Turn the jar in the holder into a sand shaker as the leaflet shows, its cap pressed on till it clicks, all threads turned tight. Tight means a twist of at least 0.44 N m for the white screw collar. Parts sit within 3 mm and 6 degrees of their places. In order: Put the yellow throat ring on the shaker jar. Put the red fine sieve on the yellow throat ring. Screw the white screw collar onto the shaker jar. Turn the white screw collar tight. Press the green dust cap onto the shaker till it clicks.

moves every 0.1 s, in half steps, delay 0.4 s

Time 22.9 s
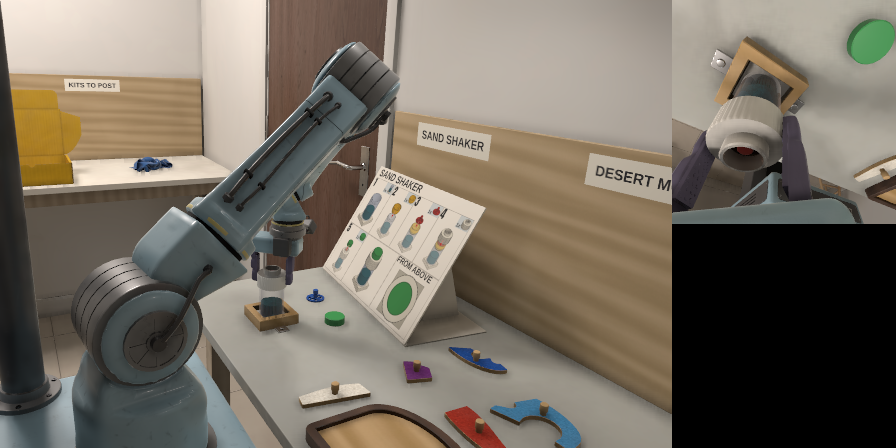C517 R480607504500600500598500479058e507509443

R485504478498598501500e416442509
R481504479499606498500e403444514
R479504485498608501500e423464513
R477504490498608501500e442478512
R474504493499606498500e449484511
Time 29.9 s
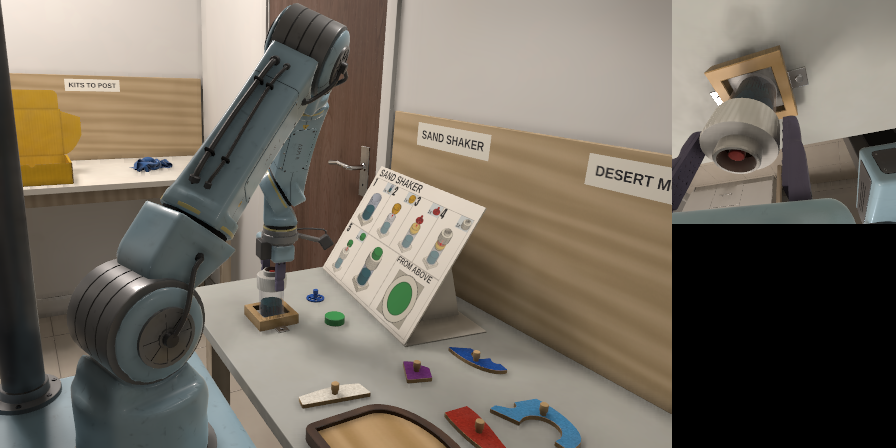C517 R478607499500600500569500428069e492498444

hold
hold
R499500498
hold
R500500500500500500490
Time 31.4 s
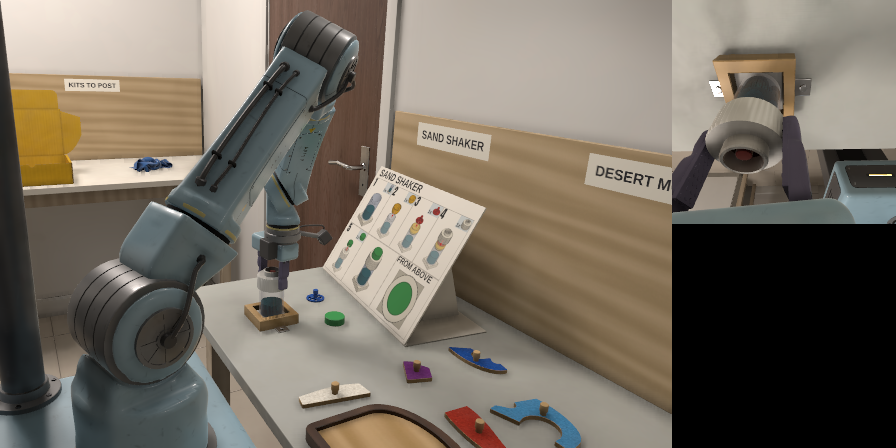C517 R476608499500600500552500415058e491498445

R472504506499614498500
R475504512499616498500
R478504519497616499500
R483504524497620499500
R489504528497620499500
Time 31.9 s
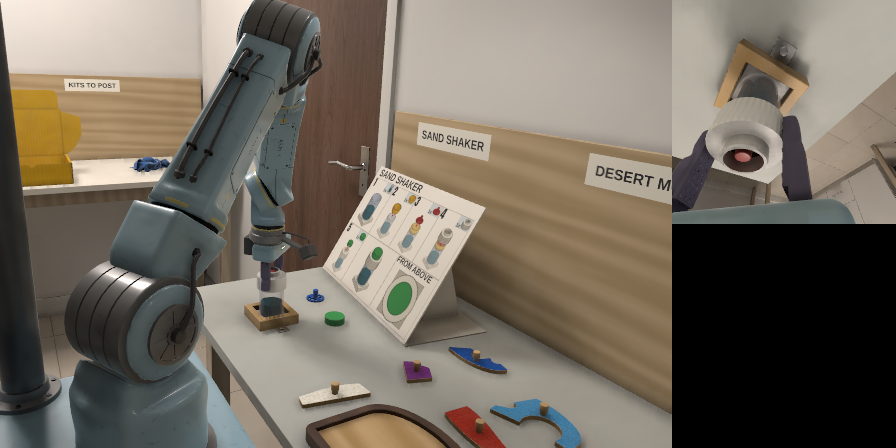C517 R469608498500600500454500411058e477494448

R496504527497616499500
R501504530499616498500
R508504527497616499500
R515504527497618499500
R519504522497618499500
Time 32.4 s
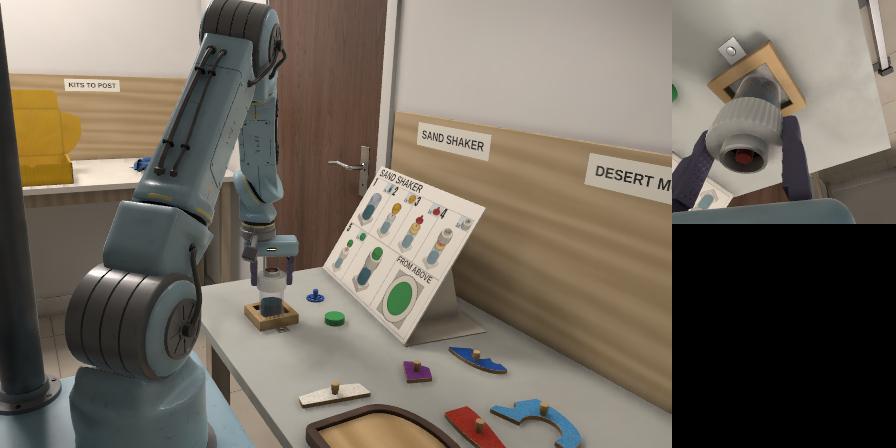C517 R465608505499600500400499501058e464494453

R524504518497616499500
R528504513497618499500
R530504506499616498500e462516519
R532504498499618498500
R531504492497616499500
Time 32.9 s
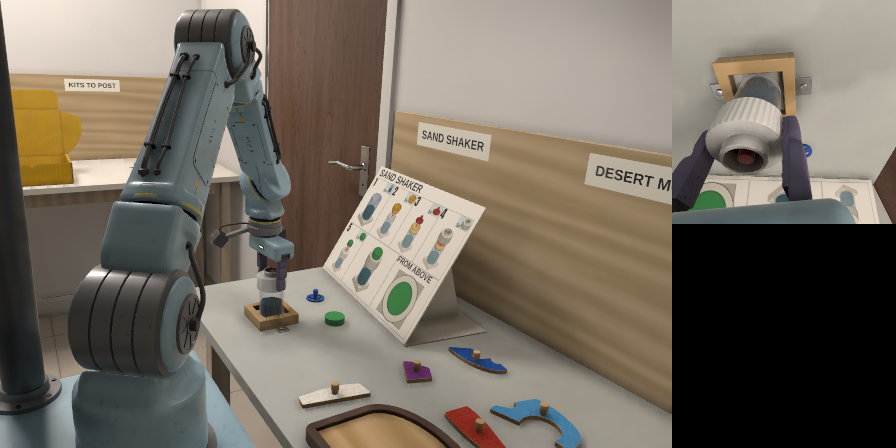C517 R469608512499600500456499590058e454497458

R529504487497620499500
R524504480497616497500
R520504475497616499500
R514504475497606499500
R508504477499586498500
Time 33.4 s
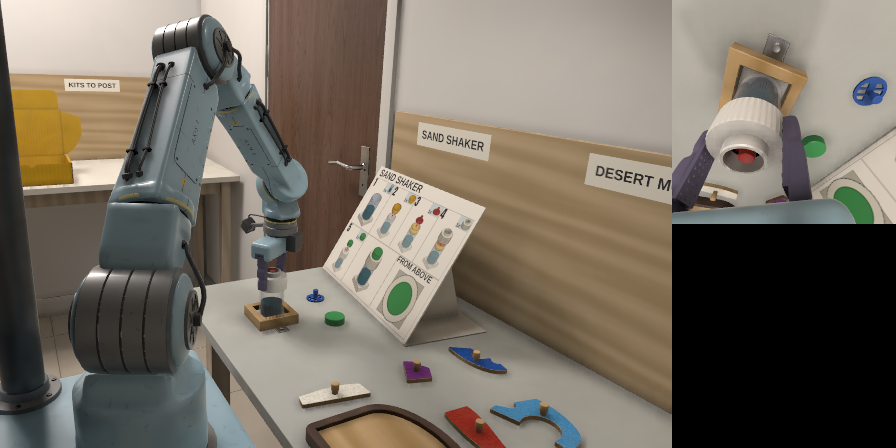C517 R477608511500600501569500572058e445501462

R504504483499560498500
R502502489499542498500
R501504491497530499500
R502504493500522500500
R502504493500518500500
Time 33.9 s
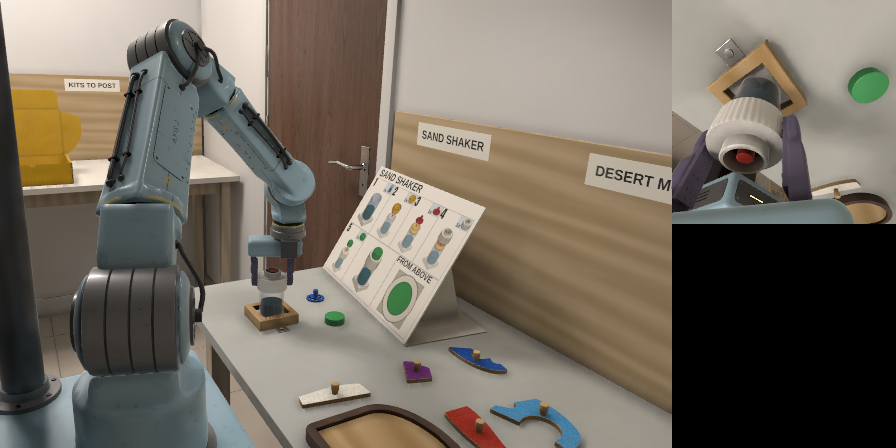C517 R480608506500600501600500505058e437503463

R502504495500516500500
R500502496497514499500
R500502496499516498500
R500502494499516498500
R500502494500516500500
